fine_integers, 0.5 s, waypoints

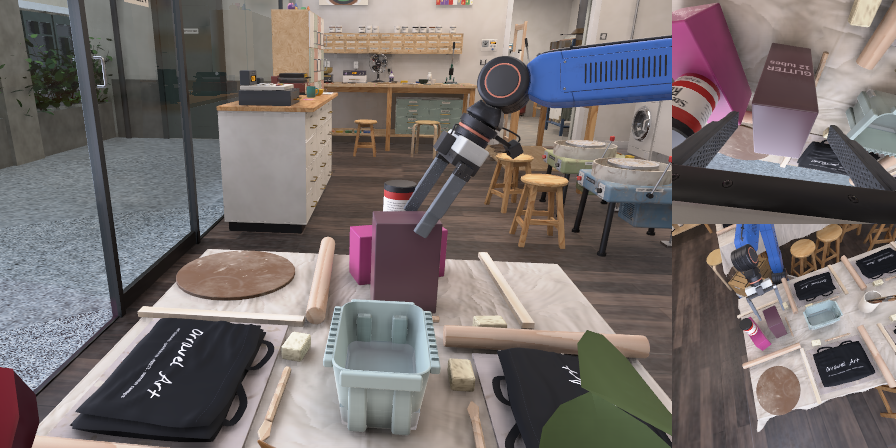R 586 -569 181, 39 -32 -86, 63 77 0, 128. Camera 1270 25 455, -60 -73 -31, -77 63 1
58558,-56908,18054,8854,24824,-2414,12800

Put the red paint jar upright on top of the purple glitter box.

51395,-58780,24927,8852,24847,-2398,12800
